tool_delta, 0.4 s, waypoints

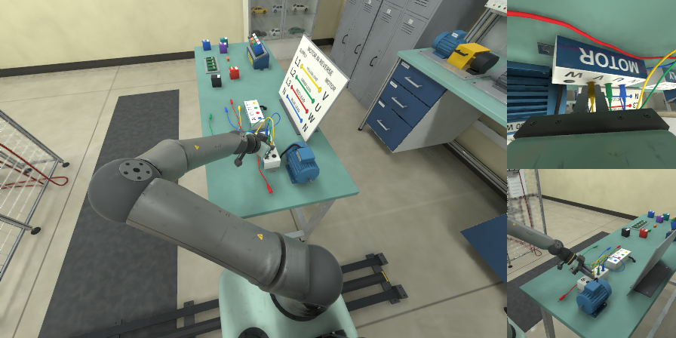R 70 586 554, 57 63 52, -68 0 74, 12. Camera 652, 0 80 60, 100 0 0

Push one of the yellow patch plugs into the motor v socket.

R499500499500500500510
